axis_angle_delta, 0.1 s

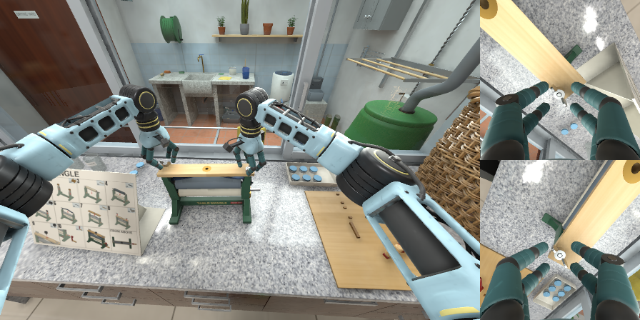R 551 -37 255, 1 0 -100, 83 56 1, 32, tips 18 -25 131, 19 24 131, -19 24 131, -19 -24 131. L 584 267 256, -1 -1 -100, -71 70 0, 32, tips 18 24 131, 19 -24 131, -19 -24 131, -19 24 131. Base. Camera 141 0 631, 76 -1 -65, -2 -100 0

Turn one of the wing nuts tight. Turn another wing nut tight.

right position: 0.0 0.0 0.0; rotation: -0.02 -0.01 1.00 33.5; gripper: 2.5; thumb: 0.0 0.3 0.0; index: 0.0 -0.4 0.0; middle: 0.0 -0.4 0.0; ring: 0.0 0.5 0.0
left position: 0.0 0.0 0.0; rotation: 0.00 0.00 1.00 34.5; gripper: 2.2; thumb: 0.0 -0.4 0.0; index: 0.0 0.4 0.0; middle: 0.0 0.4 0.0; ring: 0.0 -0.4 0.0
base: 0.0 0.0 0.0
